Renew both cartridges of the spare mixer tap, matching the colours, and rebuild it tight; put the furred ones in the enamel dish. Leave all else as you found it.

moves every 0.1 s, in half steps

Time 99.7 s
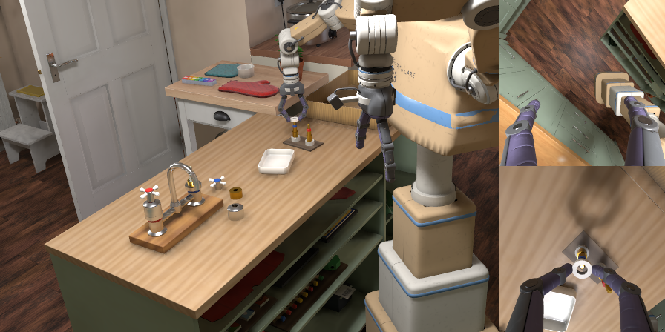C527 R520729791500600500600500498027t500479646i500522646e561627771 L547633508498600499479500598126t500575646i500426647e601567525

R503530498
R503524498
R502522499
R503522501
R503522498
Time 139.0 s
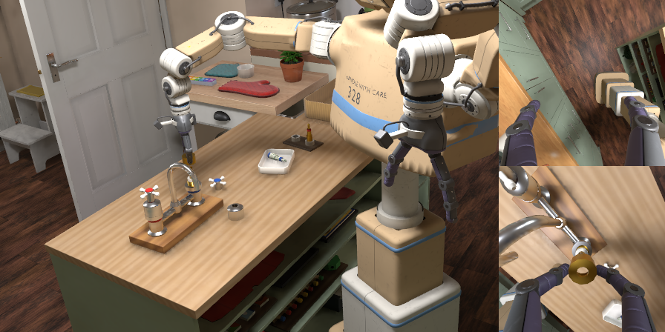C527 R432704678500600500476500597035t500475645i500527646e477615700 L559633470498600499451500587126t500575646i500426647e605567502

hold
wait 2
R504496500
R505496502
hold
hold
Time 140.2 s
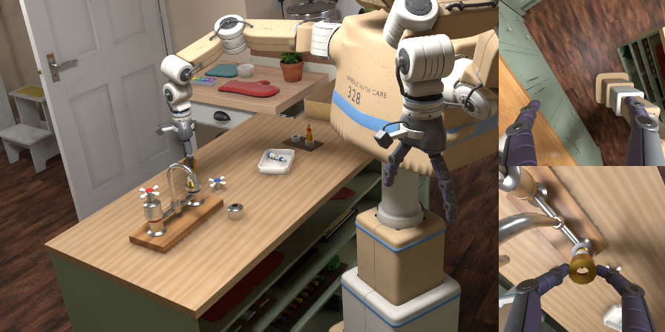C527 R432711678500600500476500597035t500475645i500527646e477618700 L559633470498600499451500587126t500575646i500426647e605567502

R503542501
R503536501
R501520502
R502508499
hold
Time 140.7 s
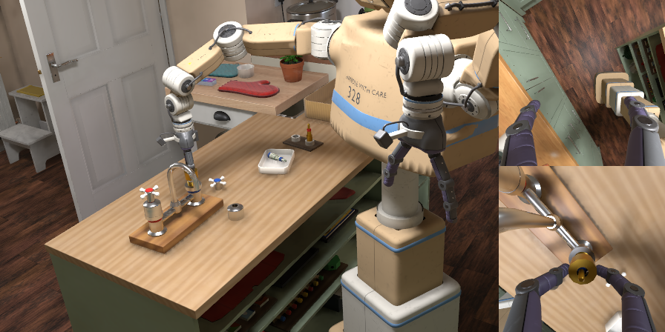C527 R432718678500600500476500597035t500475645i500527646e476622698 L559633470498600499451500587126t500575646i500426647e605567502

R502498496
R505498497
R506498499
R505498502
hold
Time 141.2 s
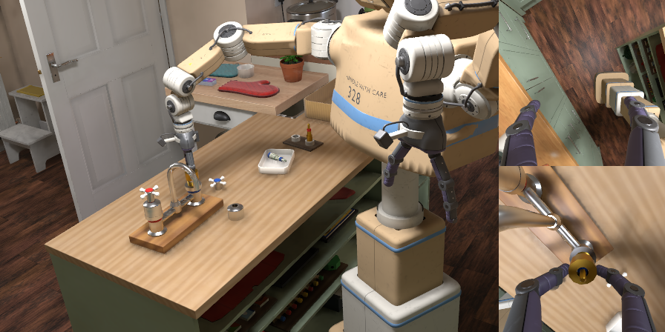C527 R433719678500600500476500597035t500475645i500527646e476622698 L559633470498600499451500587126t500575646i500426647e605567502

R504496502
R502498503
R501502502
R502506499
R502510499
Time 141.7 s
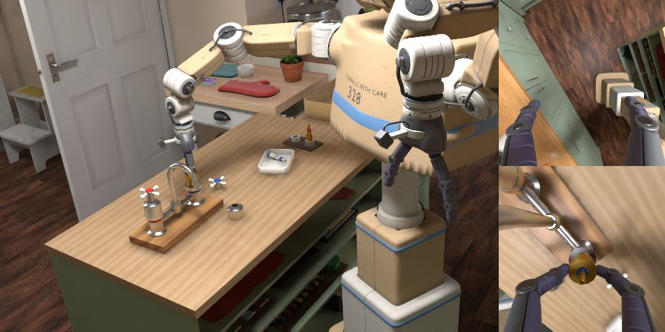C527 R432720678500600500476500597035t500475645i500527646e476623697 L559633470498600499451500587126t500575646i500426647e605567502

R503512501
R504506500
hold
R504498500
hold
R504498500498504501500t500530486i500455476
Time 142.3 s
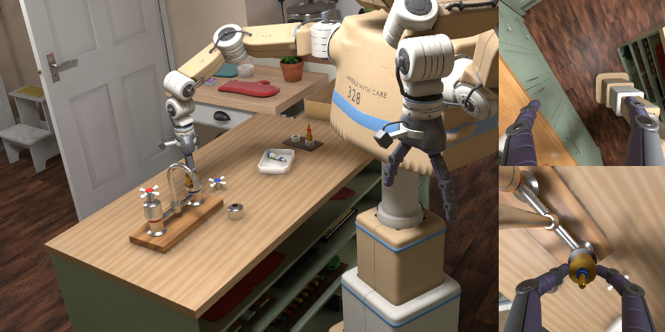C527 R432722678500600500476500597035t500475645i500527646e476624697 L559633470498600499451500587126t500575646i500426647e605567502

R504498500498526501500t500537481i500448467
R504498500500554500500i500447466
R504498500500582500500
R504498500500602500500
R504498500499610498500
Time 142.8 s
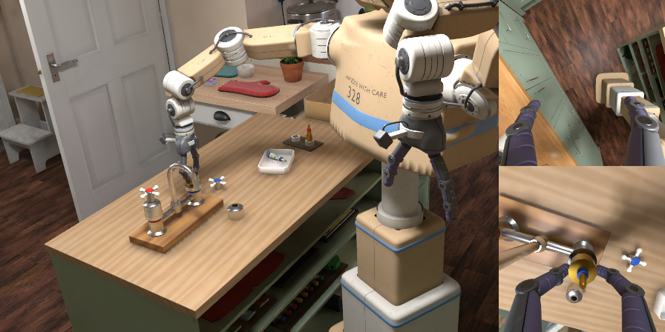C527 R432722678500600500541500591035t500475645i500526646e476626698 L559633470498600499451500587126t500575646i500426647e605567502

R504498500500610500500
R504498500500610500500
R506498499498610501500
R506498499498612501500
R505498497500612500500
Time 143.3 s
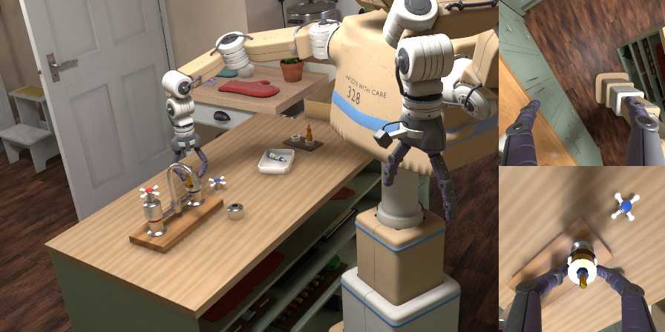C527 R432722678500600500599500514035t500475645i500526646e477630699 L558633470498600499451500587126t500575646i500426647e605567502

R505498497500612500500
R505498497500612500500e498508492
R505498497500612500500
R505498497500612500500t500538480e497502490
R505498497498612501500
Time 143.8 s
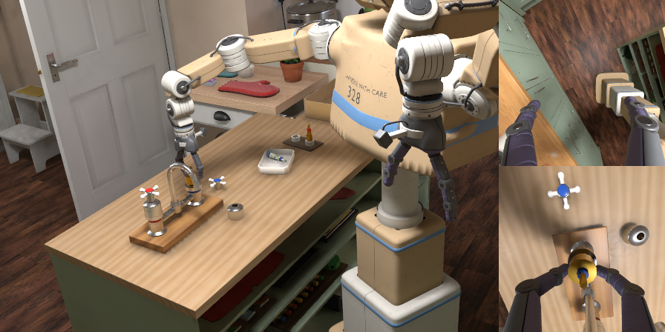C527 R432722678500600500564500423035t500475645i500526646e477632699 L558633470498600499451500587126t500575646i500426647e605567502

R504498495498610501500e496502493
R504498495500612500500e497498490
R504498495500612500500
R504498495498612501500e497500495
R502498496498612501500
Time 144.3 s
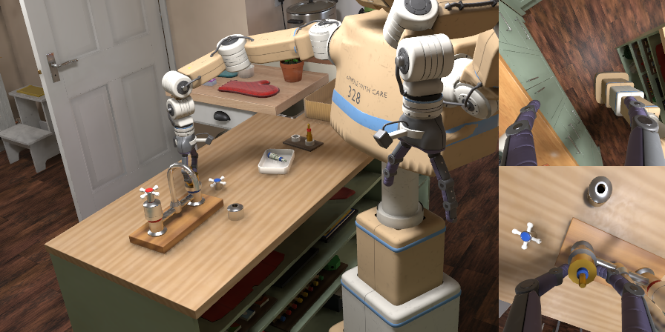C527 R432722678500600500468500405034t500475645i500526646e477632699 L559633470498600499451500587126t500575646i500426647e605567502

R502498496500612500500e496500489
R502498496500610500500
R502498496498610501500e494502494
R502498496498610501500
R502498496498608501500e497500495
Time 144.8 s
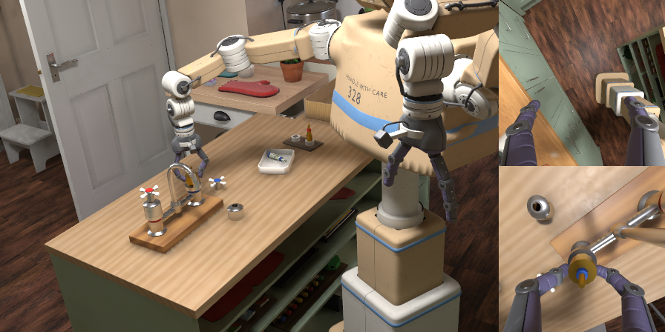C527 R433722678500600500403500477034t500475645i500526646e477632699 L559633470498600499451500587126t500575646i500426647e605567502

R502496496500604500500
R501492497500576500500
R502488499498544501500e497492499
R503488498498520501500e497488499
hold
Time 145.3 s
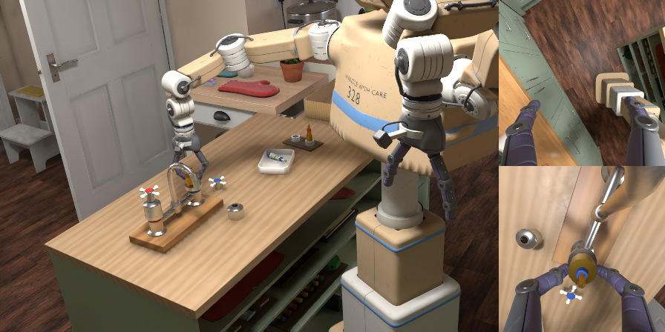C527 R432722678500600500403500526035t500475645i500526646e477631699 L558633470498600499451500587126t500575646i500426647e605567502

hold
hold
Rt500521493i500469488
Rt500499500i500499500
Rt500498500i500502500
Rt500497500i500504500
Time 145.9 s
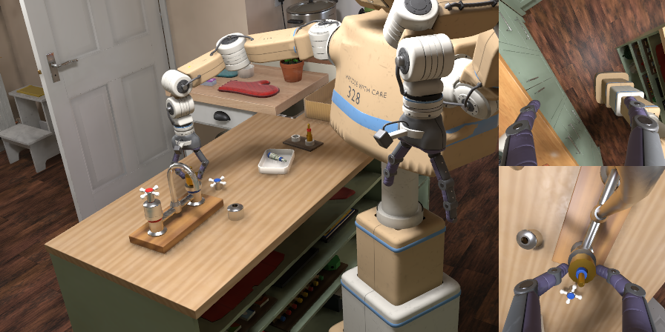C527 R432721678500600499403500526040t500472646i500529646e477631699 L559633470498600499451500587126t500575646i500426647e605567502

Rt500497500
R503498501
Rt500498500
Rt500498500i500501500
R505498502500484500500
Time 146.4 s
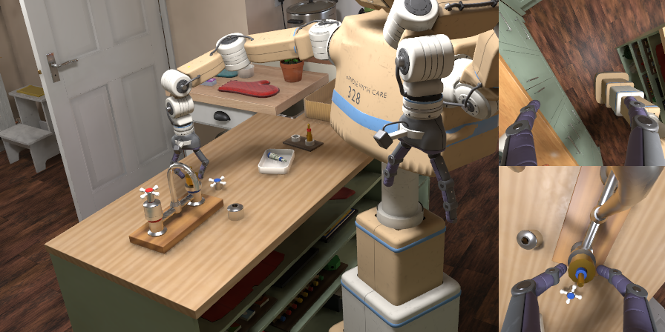C527 R432721678500600500403500524046t500469646i500531646e477631699 L559633470498600499451500587126t500575646i500426647e605567502

R505498502500456500500i500501500
R503498501501426502500
R502498499501402502500i500501500
R503498501500388500500
R504498500500386500500
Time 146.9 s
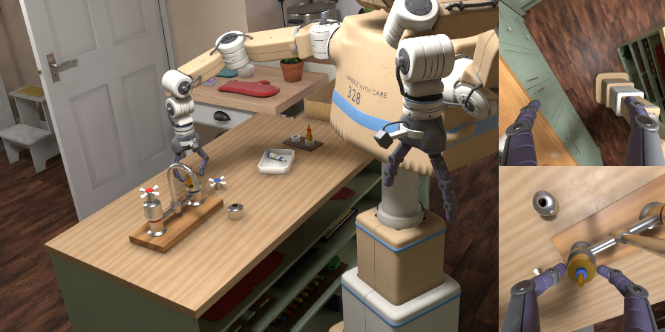C527 R432721678500600500415500448047t500468646i500532646e477629699 L559633470498600499451500587126t500575646i500426647e605567502

R503498501500386500500e496484489
R505498502500384500500
R503496501500382500500
R503498501501384502500
R503498501501384502500
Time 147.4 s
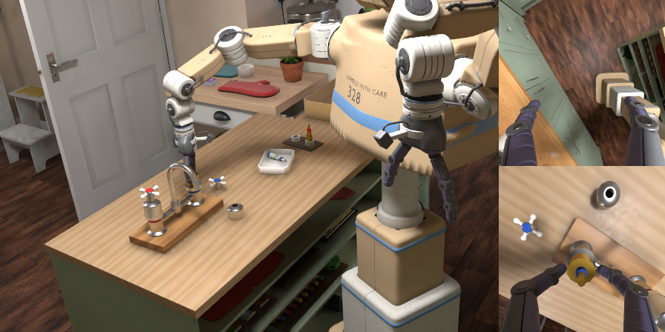C527 R432722678500600500505500400047t500468646i500532646e476626698 L559633470498600499451500587126t500575646i500426647e605567502

R504498500500384500500
R504498500500384500500
R503498501500384500500
R503498501500382500500
R502498499500384500500e499502489
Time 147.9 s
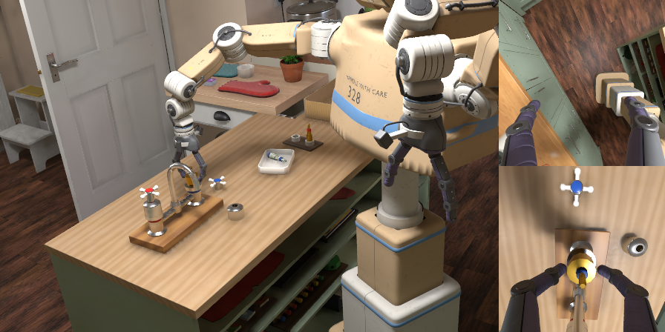C527 R432722678500600500589500455047t500468646i500532646e476623697 L559633470498600499451500587126t500575646i500426647e605567502

R504498500501384502500
R503498501501384502500e498506497
R503498501500382500500
R504498502500384500500e497504495
R503498501500384500500
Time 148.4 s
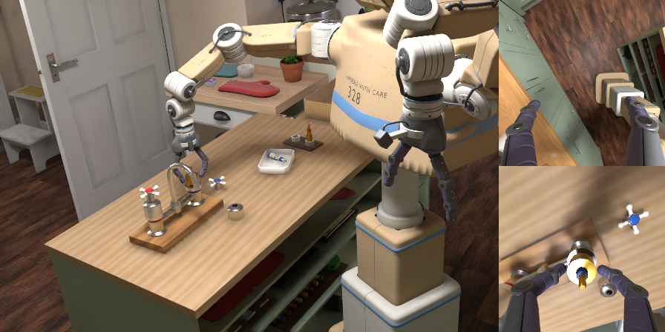C527 R432722678500600500583500556047t500468646i500532646e476623697 L559633470498600499451500587126t500575646i500426647e605567502

R504498500500384500500e499504494
R504498500500382500500
R503498501500386500500e499506498
R503498501498392501500 Le491500500
R503498501500412500500e500498491
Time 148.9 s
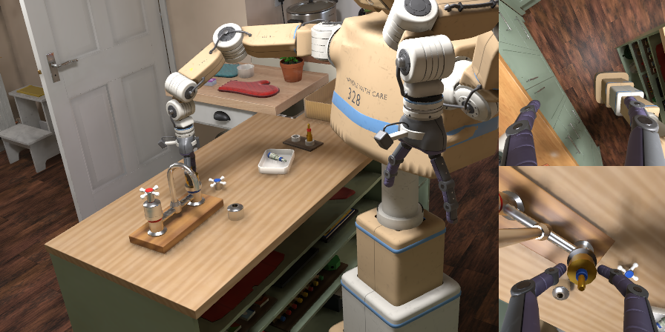C527 R432722678500600500495500600047t500468646i500532646e476623697 L559633470498600499451500587126t500575646i500426647e605567503

R502496499500438500500 Le495496496
R505500502500470500500
hold
hold
hold
Rt500504500i500495500
